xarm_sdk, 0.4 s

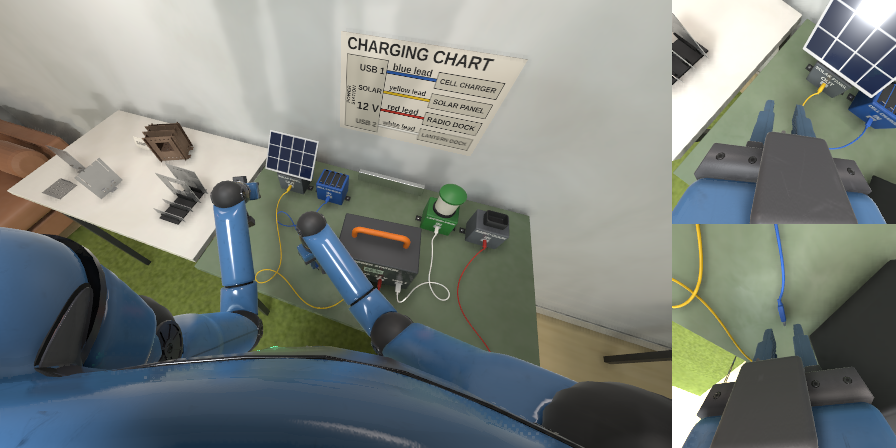R 421 131 64, 0 0 -100, 69 -72 0, 28. L 581 386 191, 66 22 -72, 30 -95 -1, 28. Base. Camera 99 12 829, 53 9 -84, 17 -99 0
right.set_servo_cartesian([421.2, 130.9, 64.0, -179.9, 0.2, 43.5])
right.set_gripper_position(249)
left.set_servo_cartesian([581.4, 386.2, 190.7, -179.2, -44.2, 17.1])
left.set_gripper_position(258)
base.move(0.0, 0.0, 0.0)

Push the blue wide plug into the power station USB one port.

right.set_servo_cartesian([417.6, 129.0, 33.8, -180.2, -0.2, 42.1])
left.set_servo_cartesian([581.3, 386.2, 190.8, -179.1, -44.3, 17.1])
